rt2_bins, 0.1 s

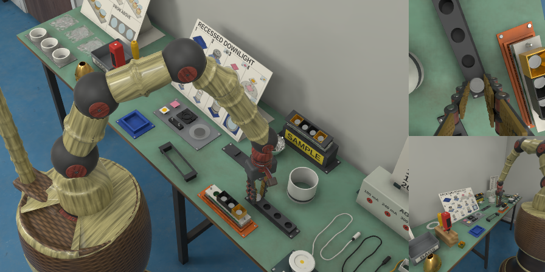R 444 -354 843, 0 1 -100, -86 50 1, 26. Base. Camera -492 -838 2287, 54 40 -74, 59 -81 -1

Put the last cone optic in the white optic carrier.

0 128 128 132 128 128 128 211 128 128 128
